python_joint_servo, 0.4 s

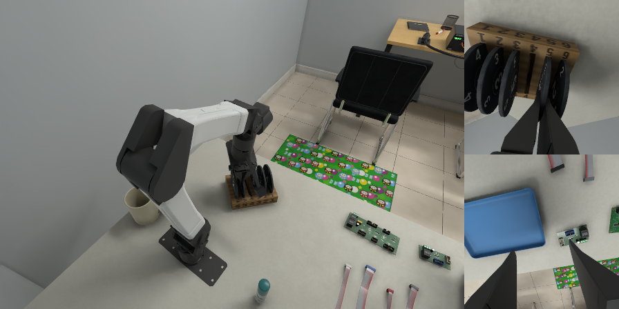R joints 1 26 74 81 90 -2, 398 -297 114, -3 0 -100, -6 100 0, 75. L joints 0 -11 123 57 102 47, 296 302 79, 18 21 -96, -75 67 0, 4. Camera -95 49 648, 57 42 -70, 60 -80 0
right.servo_j([0.015, 0.460, 1.290, 1.421, 1.573, -0.043])
right.gripper.move(0.075)
left.servo_j([0.005, -0.189, 2.145, 1.001, 1.779, 0.827])
left.gripper.move(0.004)

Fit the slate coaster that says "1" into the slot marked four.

left.servo_j([-0.001, -0.189, 2.044, 1.102, 1.776, 0.822])
left.gripper.move(0.000)
